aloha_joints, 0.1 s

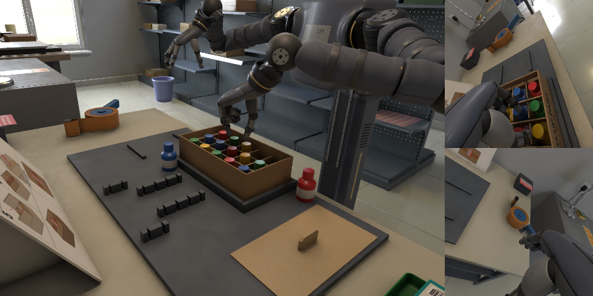R joints 55 58 -38 131 57 -98 54, 471 -246 192, 0 0 -100, 100 0 0, 96, tips 15 -12 123, 21 106 124, 4 106 125, -13 107 122, -28 104 102. L joints 61 64 -59 112 87 -63 -14, 497 222 112, 1 2 -100, -55 83 1, 19, tips 14 -23 124, 15 -70 125, 7 -44 66, -10 -41 58, -22 -41 53. Torso joints 633. Base. Camera 824 847 386, -38 -83 -41, -91 41 3
[1.072, 1.112, -1.037, 1.957, 1.523, -1.099, -0.241, 0.20, 0.014, -0.023, 0.124, 0.015, -0.070, 0.125, 0.007, -0.044, 0.066, -0.010, -0.041, 0.058, -0.022, -0.041, 0.053, 0.967, 1.017, -0.656, 2.278, 0.998, -1.712, 0.934, 1.00, 0.015, -0.012, 0.123, 0.021, 0.106, 0.124, 0.004, 0.106, 0.125, -0.013, 0.107, 0.122, -0.028, 0.104, 0.102, 0.633, 0.000, 0.000, 0.000]

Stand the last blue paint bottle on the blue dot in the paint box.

[1.137, 0.936, -1.037, 1.732, 1.577, -1.185, -0.408, 0.22, 0.015, -0.022, 0.124, 0.015, -0.071, 0.125, 0.007, -0.044, 0.072, -0.010, -0.041, 0.063, -0.021, -0.040, 0.055, 0.966, 1.018, -0.655, 2.278, 0.999, -1.711, 0.935, 1.00, 0.015, -0.012, 0.123, 0.021, 0.106, 0.124, 0.004, 0.106, 0.125, -0.013, 0.107, 0.122, -0.028, 0.104, 0.102, 0.632, 0.000, 0.000, 0.000]
